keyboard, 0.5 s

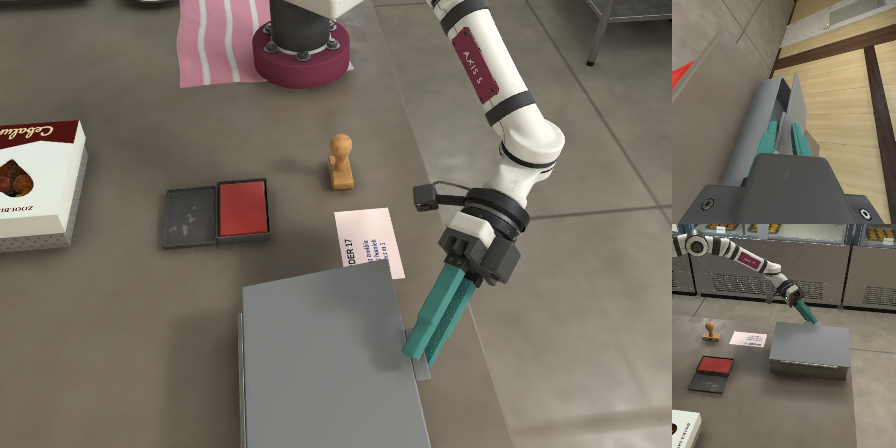R 86 562 355, -50 45 -74, -48 -86 -19, 20. Camera 659, 0 73 68, 100 0 0

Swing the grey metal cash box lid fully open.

> d3 f28 q2 j5 x1
